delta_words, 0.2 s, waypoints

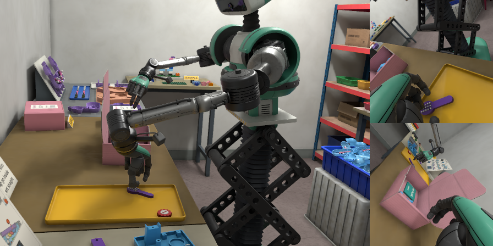R -190 355 1635, -34 89 -32, 1 -34 -94, 50, tips 15 14 124, 24 79 125, 7 80 126, -10 40 67, -21 39 59. L -98 451 1031, 1 100 0, -30 1 -95, 26, tips 17 -23 106, 15 -84 118, 6 -44 74, -10 -40 66, -21 -39 60. Base. Camera 495, 2 25 97, 100 -6 0

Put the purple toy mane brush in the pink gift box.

R right 0 tipright 1 open 1t500500500i500500500r500500500l501500500 L right 1 up 2 away 21 cw 12 close 5t500501500i501508490m500500499r500500500l500500500 B500499500
